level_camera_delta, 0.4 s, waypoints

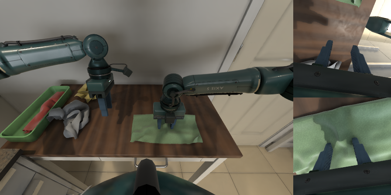R 81 419 286, 0 100 -1, 100 0 0, 43. L -144 312 286, 0 97 -25, 1 -25 -97, 40. Base. Head 0 42. Camera 1283, 0 67 74, 100 0 0

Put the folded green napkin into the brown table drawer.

R501504500500499500495 L500500500500500500500 B500500500 E500502
